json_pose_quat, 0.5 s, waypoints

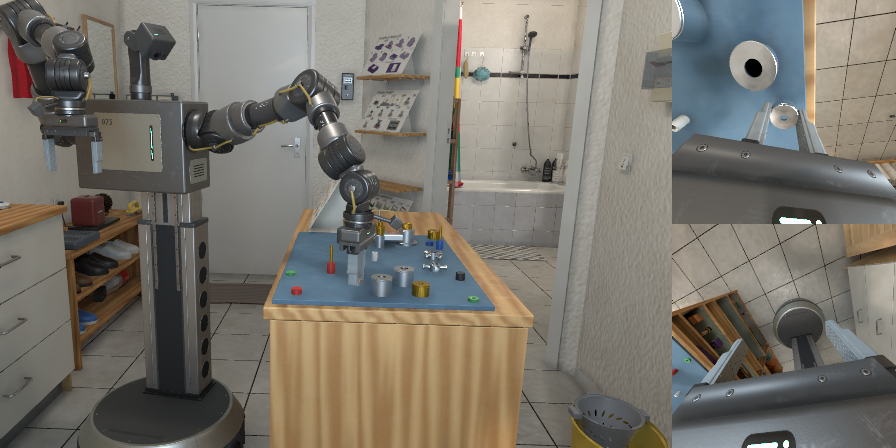R 453 61 1144, 0 0 -100, 0 -100 0, 110. L 407 733 918, 0 0 -100, 98 -17 0, 34. Base. Camera 1558 907 1292, -96 -19 -21, -20 98 3
{"right": {"position": [0.453, 0.061, 1.144], "rotation": [0.001, 1.000, 0.000, -0.001], "gripper": 0.110}, "left": {"position": [0.407, 0.733, 0.918], "rotation": [0.003, 0.766, 0.643, 0.000], "gripper": 0.034}, "base": [0.000, 0.000, 0.000]}

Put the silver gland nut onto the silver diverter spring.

{"right": {"rotation": [0.000, 1.000, 0.000, 0.000]}, "left": {"position": [0.407, 0.732, 0.946], "rotation": [0.002, 0.766, 0.643, -0.001], "gripper": 0.000}}
